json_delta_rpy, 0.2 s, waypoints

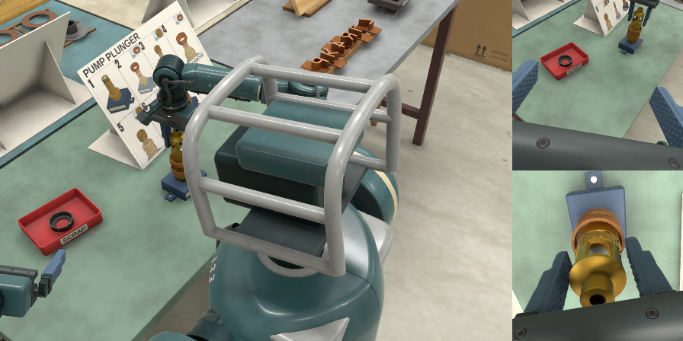R 532 -340 134, -1 1 -100, 100 6 -1, 53. L 388 181 374, 49 -77 -40, -87 -48 -15, 110. Base. Camera -194 427 1027, 40 -61 -69, -84 -54 -1

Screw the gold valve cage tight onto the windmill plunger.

{"right": {"rotation": {"roll": 0.2, "pitch": -0.5, "yaw": 27.0}}, "base": {"forward": -0.2, "left": -0.1, "turn_left": 0.0}}
